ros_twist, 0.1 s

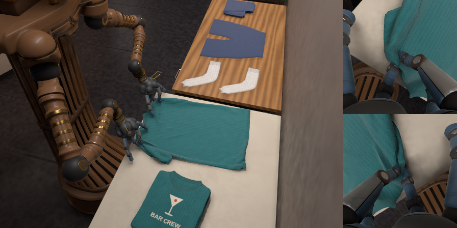R 426 -123 835, 50 -1 -87, -87 1 -50, 0, tips 0 -8 182, 116 0 177, 7 6 182, -116 0 177. L 426 232 837, 50 -1 -87, 87 -2 50, 0, tips 0 8 181, 116 0 177, 1 -9 183, -116 0 177. Base. Camera 888 -1068 2131, -19 67 -72, 96 28 0

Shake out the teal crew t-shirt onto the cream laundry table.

right_twist: {linear: {x: 0.000, y: 0.000, z: 0.000}, angular: {x: 0.00, y: 0.00, z: 0.00}}
right_gripper: {position: 0.000}
right_thumb: {thumb_x: 0.000, thumb_y: -0.220, thumb_z: 0.080}
right_index: {index_x: 0.120, index_y: 0.000, index_z: -0.070}
right_middle: {middle_x: -0.009, middle_y: 0.250, middle_z: 0.100}
right_ring: {ring_x: -0.110, ring_y: 0.000, ring_z: -0.060}
left_twist: {linear: {x: 0.000, y: 0.000, z: 0.000}, angular: {x: 0.00, y: 0.00, z: 0.00}}
left_gripper: {position: 0.000}
left_thumb: {thumb_x: 0.000, thumb_y: 0.220, thumb_z: 0.090}
left_index: {index_x: 0.090, index_y: 0.000, index_z: -0.050}
left_middle: {middle_x: 0.000, middle_y: -0.280, middle_z: 0.140}
left_ring: {ring_x: -0.120, ring_y: 0.000, ring_z: -0.080}
cmd_vel: {linear: {x: 0.000, y: 0.000}, angular: {z: 0.00}}
